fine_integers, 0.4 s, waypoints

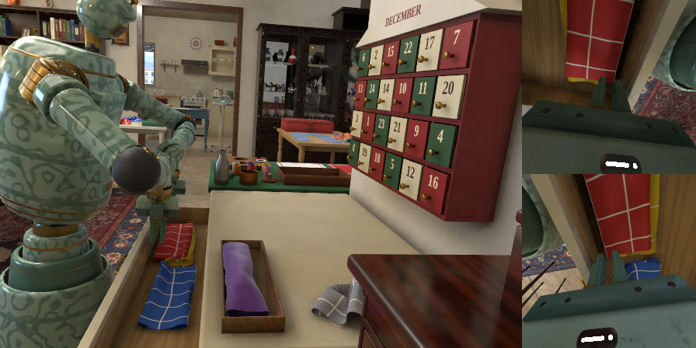R 337 -127 694, -2 0 -100, 100 1 -2, 14. L 337 103 694, -2 -1 -100, -100 0 2, 14. Base. Camera 492 -1152 1118, 12 97 -21, 99 -11 6
33726,-12706,69443,-21982,-22237,161,1368,33654,10275,69377,21996,-22087,-125,1379,0,0,0

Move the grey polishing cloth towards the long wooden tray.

41400,-12778,83051,-22307,-22525,-446,1368,41188,10364,82985,22210,-22450,447,1380,-22,-24,2
